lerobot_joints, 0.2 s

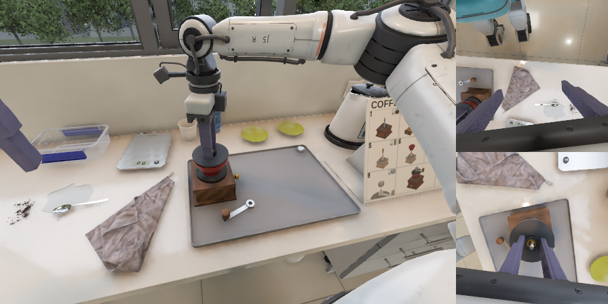R joints 114 28 -106 83 -69 89 -6, 512 -145 160, 0 0 -100, 84 -54 0, 33. L joints 139 38 -102 96 130 -105 59, 381 179 331, 0 0 -100, 0 100 0, 128. Torso joints 287. Base. Camera 148 -35 466, 70 -31 -64, -41 -91 0
{"right_j1.pos": 113.6, "right_j2.pos": 27.7, "right_j3.pos": -106.0, "right_j4.pos": 82.7, "right_j5.pos": -68.8, "right_j6.pos": 88.6, "right_j7.pos": -5.6, "right_grip.pos": 26, "left_j1.pos": 139.1, "left_j2.pos": 38.3, "left_j3.pos": -102.2, "left_j4.pos": 96.4, "left_j5.pos": 130.2, "left_j6.pos": -104.6, "left_j7.pos": 59.2, "left_grip.pos": 100, "t1.pos": 287.3, "forward.pos": 0.0, "left.pos": 0.0, "turn_left.pos": 0.0}

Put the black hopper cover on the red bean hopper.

{"right_j1.pos": 113.1, "right_j2.pos": 27.8, "right_j3.pos": -106.2, "right_j4.pos": 83.0, "right_j5.pos": -69.2, "right_j6.pos": 88.0, "right_j7.pos": -5.5, "right_grip.pos": 39, "left_j1.pos": 139.1, "left_j2.pos": 38.3, "left_j3.pos": -102.2, "left_j4.pos": 96.4, "left_j5.pos": 130.2, "left_j6.pos": -104.5, "left_j7.pos": 59.2, "left_grip.pos": 100, "t1.pos": 287.3, "forward.pos": -0.1, "left.pos": 0.0, "turn_left.pos": 0.0}
